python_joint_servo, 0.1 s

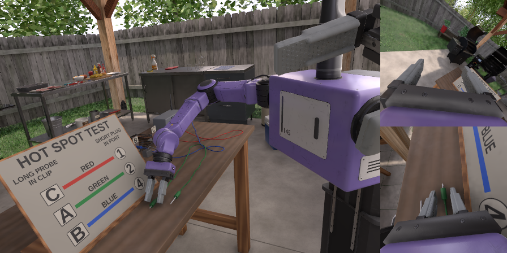R joints 86 65 74 108 87 35 -29, 546 -183 18, 40 56 -73, 82 -58 1, 34. L joints 155 105 78 124 64 78 17, 449 428 472, 97 -12 -21, -3 -93 37, 94. Torso joints 764. Base. Camera 596 587 515, -24 -92 -32, -96 28 -9
right.servo_j([1.498, 1.138, 1.289, 1.881, 1.525, 0.603, -0.513])
right.gripper.move(0.034)
left.servo_j([2.709, 1.836, 1.353, 2.162, 1.113, 1.355, 0.289])
left.gripper.move(0.094)
torso.move(0.764)
base.move(0.000, 0.000, 0.000)

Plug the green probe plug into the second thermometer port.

right.servo_j([1.495, 1.133, 1.290, 1.869, 1.538, 0.610, -0.528])
right.gripper.move(0.000)
left.servo_j([2.708, 1.833, 1.351, 2.160, 1.112, 1.352, 0.292])
